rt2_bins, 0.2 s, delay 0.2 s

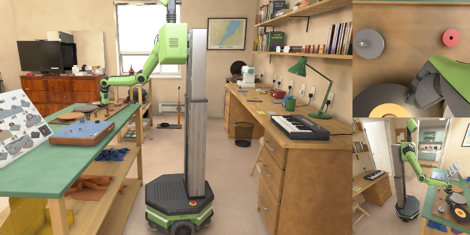R 582 -402 38, 52 -66 -54, -34 43 -84, 0, tips 15 40 124, 17 54 125, 6 44 68, -10 40 60. Base. Camera 214 1620 475, -12 -96 -27, -99 12 0

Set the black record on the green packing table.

0 123 124 131 114 114 149 255 128 128 128 128 128 128 128 128 127 128 128 128 128 128 128
